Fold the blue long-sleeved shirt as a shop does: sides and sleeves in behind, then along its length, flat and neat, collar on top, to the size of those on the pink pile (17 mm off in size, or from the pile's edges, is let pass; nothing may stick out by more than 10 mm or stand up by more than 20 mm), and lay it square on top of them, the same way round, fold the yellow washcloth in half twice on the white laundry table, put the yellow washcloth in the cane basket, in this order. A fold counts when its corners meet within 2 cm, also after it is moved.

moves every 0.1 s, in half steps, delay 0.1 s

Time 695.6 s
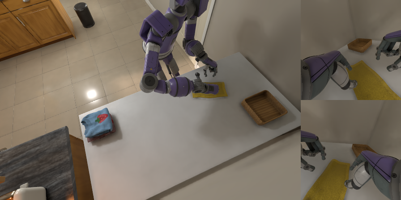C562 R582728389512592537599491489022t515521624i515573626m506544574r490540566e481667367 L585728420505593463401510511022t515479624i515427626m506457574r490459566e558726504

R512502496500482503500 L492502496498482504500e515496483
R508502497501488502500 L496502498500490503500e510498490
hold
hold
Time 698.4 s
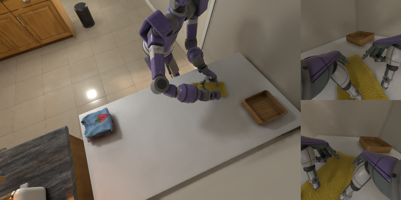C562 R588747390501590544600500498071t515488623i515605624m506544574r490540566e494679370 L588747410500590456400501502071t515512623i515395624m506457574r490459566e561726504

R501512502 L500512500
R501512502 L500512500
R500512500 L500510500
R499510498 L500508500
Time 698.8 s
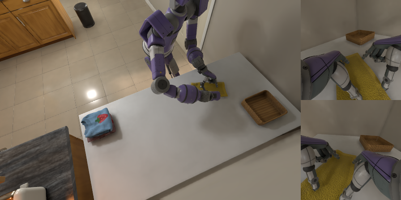C562 R588750390501590544600499498072t515488623i515606624m506544574r490540566e495681371 L588750410500590456400501502072t515513623i515394624m506457574r490459566e561726505

R499510498 L500508500
R500508500 L500508500
R501506502 L500508500
R500504500
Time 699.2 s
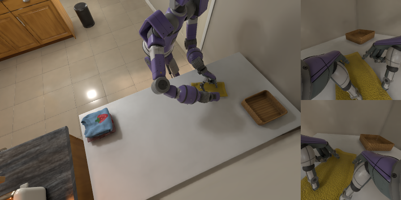C562 R588752390501590544600499498072t515488623i515606624m506544574r490540566e495682371 L588751410500590456400501502072t515513623i515394624m506457574r490459566e561726505

hold
hold
R500504500503500500500 L500502500
R500506500 L500504500
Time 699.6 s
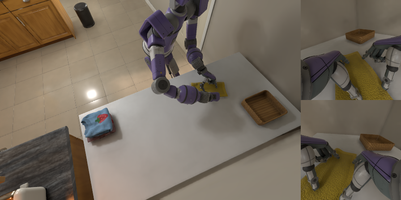C562 R588752390501589545600500498072t515488623i515606624m506544574r490540566e495682372 L588752410500590456400501502072t515513623i515394624m506457574r490459566e561726505

R498508501 L500506500
R500506500 L500506500
R501504502502500499500
L500502500
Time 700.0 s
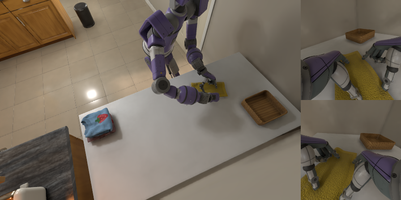C562 R588753390501589546600499498072t515488623i515606624m506544574r490540566e495683372 L588753410500590456400501502072t515513623i515394624m506457574r490459566e561726505

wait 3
Lt501500500
R500502500 L500502500
R500504503
R500506503 L500504500t500499500
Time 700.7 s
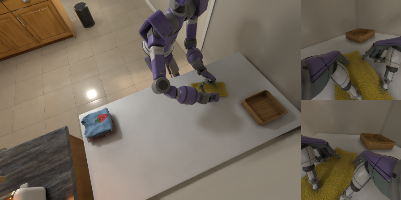C562 R588754391502589546600499498072t515487623i515606624m506544574r490540566e495683372 L588753410500590456400501502072t515513623i515394624m506457574r490459566e561726505

R500506503 L500504497
R500506503
Li501500500
Rt500502501
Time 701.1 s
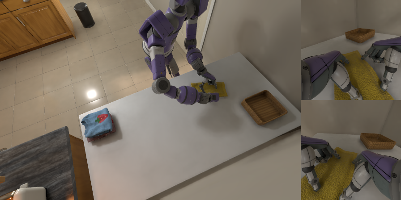C562 R588754391502589546600499498073t515487622i515606624m506544574r490540566e495684373 L588753409500590456400501502072t515513623i515394624m506457574r490459566e561726505

hold
hold
Rt499502500 L500502500
R499504506 Lt500498500i500498499
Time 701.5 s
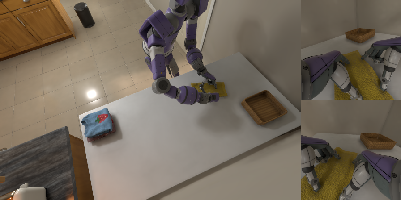C562 R588754391501589546600499498072t516487623i515606624m506544574r490540566e495684373 L588753409500590456400501502071t515513623i516396624m506457574r490459566e561726505

R499504508i501500500
R499504508 L500502497t500497500i500497499
R498504507 Lt499496501i499496499
R499504508 L500502500
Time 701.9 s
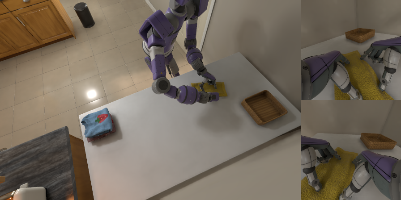C562 R588754392502589546600499498072t516488623i516606624m506544574r490540566e495684372 L588754409500590456400501502070t516511622i516395624m506457574r490459566e561726505

R499502508t499502500
R499502508
R500504507t499503500 L502504499
R500502507i499499500 Lt499498500
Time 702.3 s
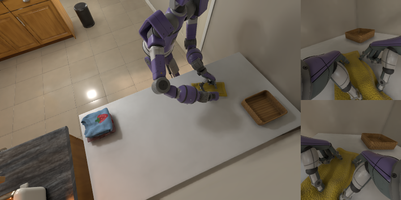C562 R588754394501589546600499498070t515490623i516606624m506544574r490540566e495684372 L588754409500590456400501502069t516510623i515394624m506457574r490459566e561726505

L502502499
R500504503t499502501 Li500498499
hold
hold
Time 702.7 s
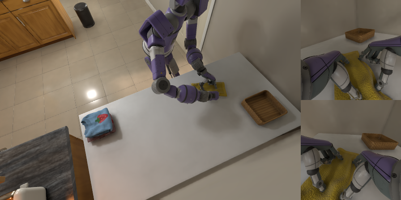C562 R588754394501589546600499498069t515491623i515605623m506544574r490540566e495683372 L588754409500590456400501502068t516509623i515395624m506457574r490459566e561726505

hold
Ri500499500
Ri500498501
Rt500501500i501497501
Ri501495501 Lt498499500
hold
Ri500496501 Li500497498
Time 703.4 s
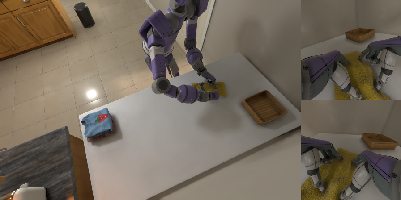C562 R588754394501589546600499498066t516491623i516601625m506544574r490540566e495683372 L588754409500590456400501502068t516509623i515395624m506457574r490459566e561726505

Ri500496501 Lt498498500
Ri499495502 Li500496498
Ri499495501
Ri499495501
hold
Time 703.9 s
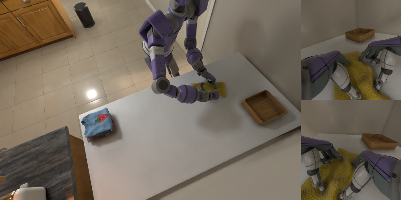C562 R588754394502589546600499498064t516491623i515597626m506544574r490540566e495684372 L588754409500590456400501502067t515508623i515395624m506457574r490459566e561726505

Ri500496501
hold
Rt499501500
Li500495497
hold
hold
Li500494497
Ri500498500 Lt499500500
Ri499498500
Ri499499500
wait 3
Rt498501500
hold
hold
Ri500498501
hold
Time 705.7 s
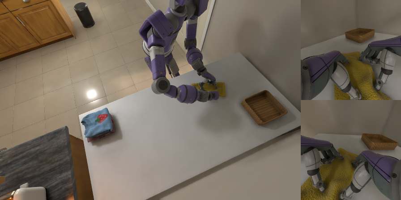C562 R588754394502589546600499498063t515492623i515596626m506544574r490540566e495684372 L588754409500590456400501502069t515509623i515393623m506457574r490459566e561726505

Ri500498500
Rt499500500
Ri499500500
Ri499500500 L500502500
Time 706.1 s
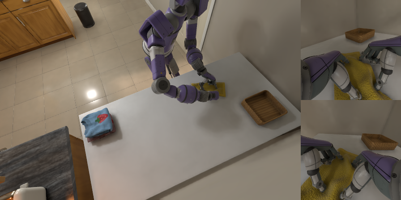C562 R588754394502589546600499498063t515492623i515597626m506544574r490540566e495684372 L588754409500590456400501502069t516509623i515392623m506457574r490459566e561726505

hold
hold
Ri499501500
hold
hold
Ri499501499
Ri499502499
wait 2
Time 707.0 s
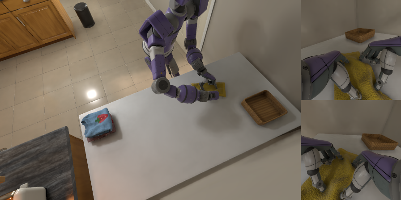C562 R588754394502589546600499498065t516492623i515599625m506544574r490540566e495684372 L588754409500590456400501502069t516509623i515392623m506457574r490459566e561726505

Ri500501500
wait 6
Lt500499500
hold
hold
hold
Li500497498
hold
hold
hold
L500494500502498499500
L500486500t499497501i500499499
L502480499t499498501i500500499
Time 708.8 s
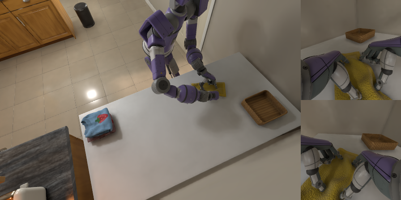C562 R588754394502589546600499498065t516492623i515599625m506544574r490540566e495684372 L588752409500590457400501501066t515507623i515394624m506457574r490459566e560726504

L501476502t499498502i500504501
L499476506t500501501i500503501e510500500
L497478510t500498501i500502501e516500505
L498482514e512500509
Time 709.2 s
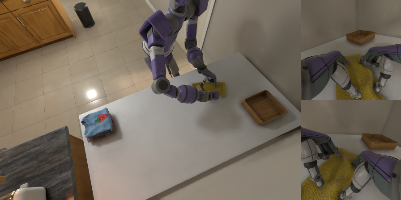C562 R588754394502589546600499498065t516492623i515599625m506544574r490540566e495684372 L588747411501590456400501501062t515506625i515400626m506457574r490459566e562726504

L499482518t500490502i500507502m500500499r500500499
L496486518t500499500i500501500m500499500r500501500
L496488518t500499499i500502499
L498494511i500500499m500500501r500500501
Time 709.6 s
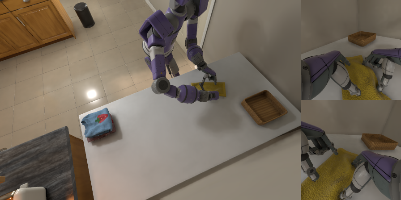C562 R588754394502589546600499498065t516492623i515599625m506544574r490540566e495684372 L587744415500590456400501501057t515502625i515403626m506456574r490460566e562726507

Lt500489501i500511502m500500499r500500499
Lt499500500i500501500m500501500r500499500
Rt500500499 Lt500502500
Lm500500501r500500501
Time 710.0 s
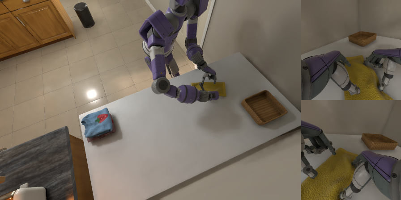C562 R588754394502589546600499498065t516492623i515599625m506544574r490540566e495684372 L587744415501590457400501501053t515500625i515407626m506457574r490459566e562726508

hold
Rt500501501
hold
hold
Rt500501500
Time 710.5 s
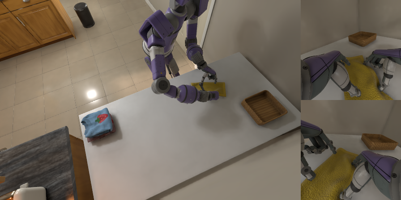C562 R588754394502589546600499498065t516492623i515599625m506544574r490540566e495684372 L587744415501590457400501501057t515502625i515405625m506457575r490460566e562726508

Rt500500499
hold
hold
Rt501501501
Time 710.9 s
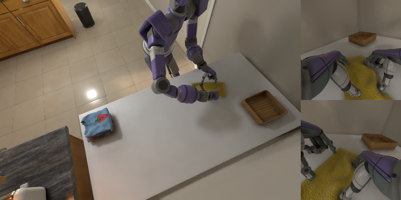C562 R588754394502589546600499498065t517491622i515599625m506544574r490540566e495684372 L587744415501590457400501501057t515502625i515404625m506457575r490460566e562726508

hold
hold
hold
Rt500500499
hold
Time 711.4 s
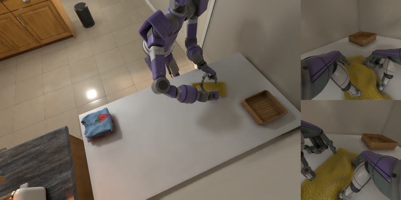C562 R588754394502589546600499498065t518492623i515599625m506544574r490540566e495684372 L587744415501590457400501501057t515502625i515404625m506457575r490460566e562726508

hold
hold
Rt500500501
Rt501500501
Rt501500500
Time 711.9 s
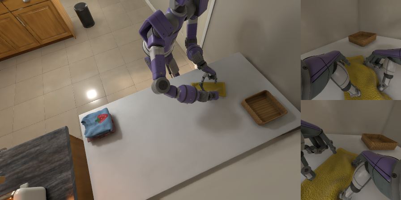C562 R588754394502589546600499498065t518491623i515599625m506544574r490540566e495684372 L587744415501590457400501501057t515502625i515404625m506457575r490460566e562726508

hold
Rt499501500
Rt499500500
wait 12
Rt499500500
hold
hold
hold
hold
hold
hold
Rt499500500
hold
hold
Rt498501500
hold
hold
hold
Rt499500500
hold
hold
hold
hold
hold
L501504494t500501500i500498500
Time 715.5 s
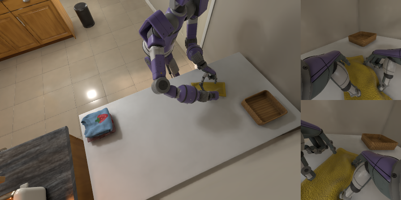C562 R588754394502589546600499498065t517492623i515599625m506544574r490540566e495684372 L587744415501590457400501501057t515502625i515404625m506457575r490460566e562726508

L502508489t500503500i500497500
L503512488
L503514488t500503500i500498500
L503516488i500498500
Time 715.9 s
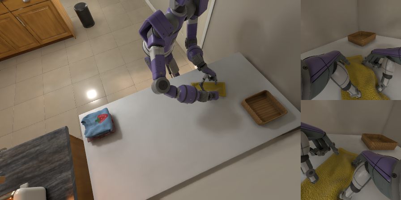C562 R588754394502589546600499498065t517492623i515599625m506544574r490540566e495684372 L588746412501590457400501501062t515506625i515401625m506457575r490460566e562726506

L503516490t500502500i500498500
L502516493
L501518494
L501520494500502500500
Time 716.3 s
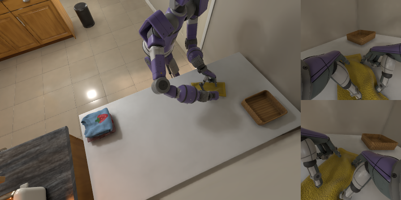C562 R588754394502589546600499498065t517492623i515599625m506544574r490540566e495684372 L588750410500590457400501501065t515508624i515399625m506457575r490460566e562726505

R498506501 L500518497
L501516502
L501512504
L500506507t500499500
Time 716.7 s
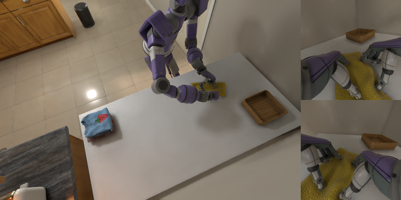C562 R588754394502589546600498498065t517492623i515599625m506544574r490540566e495684372 L588753411500590457400501502065t516508624i515399625m506457575r490460566e562726506

L500502507t500494501i500505501m500500499r500500499
L500502510t499489502i500511502m500500497r500500497
L501502512t499488502i500512502
L501502512t499493501i500506501m500500497r500500497
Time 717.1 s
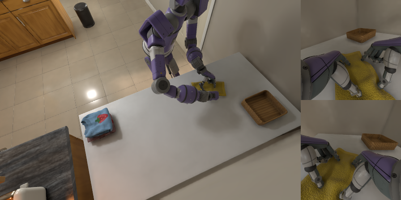C562 R588754394502589546600498498065t517492623i515599625m506544574r490540566e495684372 L588753413500590456400501502051t517499626i516409627m506456572r490460564e562726508

L501502512t498498500i499500500m500500497r500500497
L501504512t498502499i499497499m500500497r500500497e507500512
Rt498500500 L501504512t498504499i499496499m500500497
L501502512i500496499r500499499
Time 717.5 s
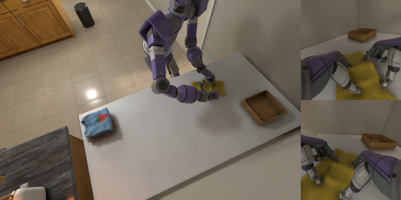C562 R588754394502589546600499498065t517491623i516599625m506544574r490540566e495684373 L588753415500590456400501502054t517500625i515406626m506456568r490460561e563726511

L500502513m500500501r500499501
Ri499499500 L500502513t498502499
L500502510m500500503r500500502
L500502507i499499500r500501502
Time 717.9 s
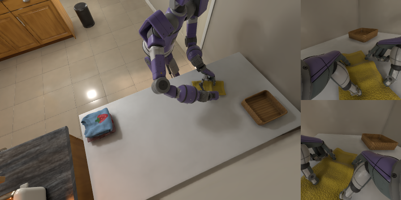C562 R588754394502589546600499498065t517491623i516599625m506544574r490540566e495684373 L588753418500590456400501502057t517502625i516404626m506456570r490459562e562727513

L501502504m500500502
Lr500500502
Lm500500501
Ri499498500 Lm500500501r500500501
hold
Rt498501500
Ri499497501
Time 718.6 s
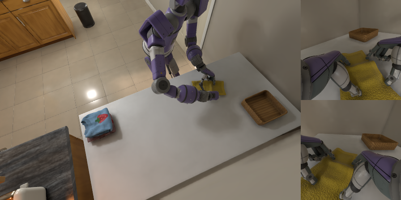C562 R588754394502589546600498498065t517492622i515598626m506544574r490540566e495684373 L588753418500590456400501502058t518503625i516403626m506457573r490460564e562727514

Lm500500501
Ri499496501
hold
Lr500500501
hold
hold
hold
hold
hold
hold
hold
hold
hold
hold
hold
Rt497500500
hold
hold
hold
hold
hold
hold
Ri499497500
hold
hold
Rt497501500i499497501
Ri499496501
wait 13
R497504500 L500500500
L500498500t497501500i499499499
R497502500 L500496500t497504500i499497499
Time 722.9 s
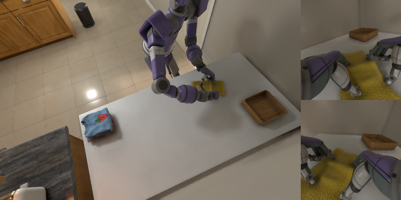C562 R588754394502589546600498498063t516492623i515596626m506544574r490540566e495684372 L588753418500590457400501502058t517503625i515403626m506457573r490460565e562727514

R497498500498500504500t498500500 L500496500m500500501r500500501
R498496501 L500494500t498507499i500494499
R500494500t499506503i499492502 L500492500498498501500t499502499i500499500
R499490498497500500500t500501502i500495501 L500490500
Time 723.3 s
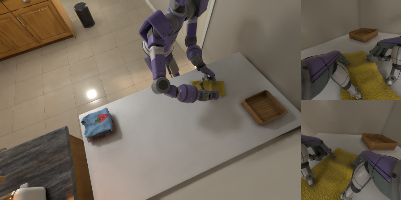C562 R588753394501589545600500498061t515493623i514593627m506544574r490540566e495683372 L588752418500590456400501502067t515510624i515397625m506457574r490460566e562727513

R498486497t500503502i500492502 L499488498500500500500t500496501i500505501
R496484495496498501500t501501500i501504499 L496484498503500500500t500495501
R495482494i500507498 L496484498i500505500
R494478492496500501500t500502500i500507498 L496482498503500500500i500504500
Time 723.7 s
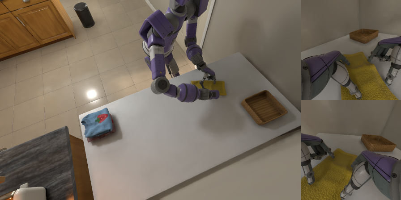C562 R587749393501590543600500499057t515496625i515592627m506544574r490540566e494680371 L588748418500590457400500501060t515505625i515403626m506457574r490460566e562727512

R493478490t500505499i500502498 L496480501503500500500t500496500i500503500
R493476490497500502500t500504499i500498499 L494478499503500500500t500493500i500504500
R496476491497500502500t500505500i500495500 L496480498504500502500t500505499e506498485
R496476491496500501500t500505500i500495500 L496478498504500502500t500508499i500503500
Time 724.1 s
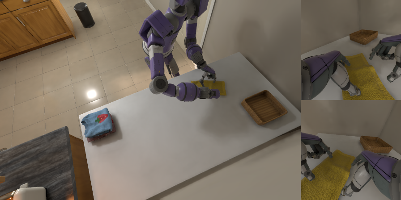C562 R586744391500592540600501498051t515501624i515591626m506544574r490540566e492676369 L587743418499592460400500501055t515503625i515409626m506457574r490460566e562726509

R496476491496500501500t500506500i500495500 L494478499504502502500i500506500
R494476492497500502500i500496500 L494476499504502502500i500504500
R494476492497500502500t500506500i500495500 L496476501504500502500i500505500
R496476491497500502500t500505500i500495500 L494476499504500502500i500503500
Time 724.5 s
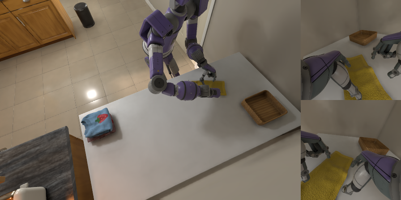C562 R585739389499593537600502498043t515507624i515586625m506544574r490540566e490673368 L585739418498592462400498502058t515508624i515413626m506457574r490460566e562726505

R495478494497500502500t500505500i500496500 L494476499504500502500i500506500
R495476494t500504500i500495500 L494476499504500502500i500504500
R494476492497500502500t500504500i500495500 L496476501i500504500
R495480494i500495500 L497478500503500500500i500504500e512496483
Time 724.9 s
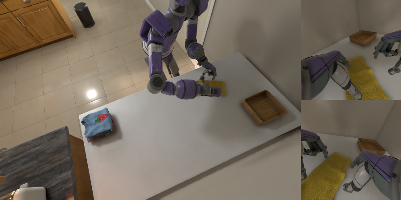C562 R583734387497594535600504498034t515512624i515580625m506544574r490540566e488670367 L584733418497593464400497502056t515508624i515419626m506457574r490460566e561725501

R498484494498500501500t500504500i500495500 L497482500i500505500e519496483
R499488496t500504500 L497490500503500500500i500505500e512498489
Rt500504500 Lt501489502i501509499m500500499r500500499e504500495
Rt500503500i500496500e502492499 Lt500498500i500502499m500500501r500501500
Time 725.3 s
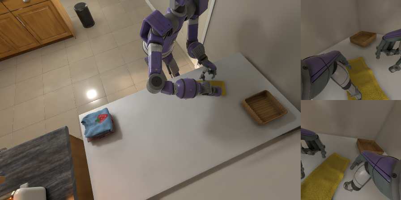C562 R583731386497594534600504498028t515517624i515575626m506544574r490540566e488669367 L584731418496594466400497502050t515506625i515425626m506457574r490460566e564725499

Rt501510499i501488498m500500497r500500498 Lt500494500m500500501r500501500
Rt500502500i500498500m499500500r500500501 Lt499493499i499497500m500500501r500500501
Rt500499500i500504500m500500501r500500501 Lt500490500
Lt500490500
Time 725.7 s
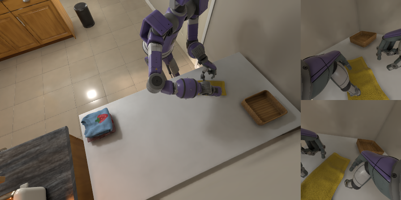C562 R583731387497594534600504498021t515521624i515571625m506543574r490540566e488668367 L584731418496594466400497502040t515496625i515425625m506457575r490460567e564725499

Lt500490500
Lt500490499r500500499
Lt500491499
Lt501489499i502514498m500500498r500500498
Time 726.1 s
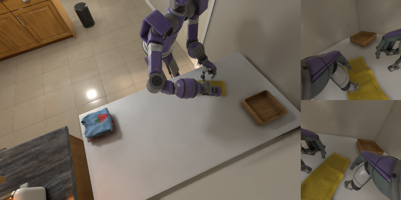C562 R583731387497594534600504498026t515519624i515575625m506543575r490540566e488668367 L584731418496594466400497502029t515485624i515425625m506457575r490460566e564725499

Lt500499500i500500501m500500499r499500500
R499500498499500498500 Lt500495500i500504500r500500501
R495500496495500494500t500505500i500496500m500500499r500500499 Lt499502501i499493501m500500501r500500501
R492500493492500486500t500502500i500498500r500500499
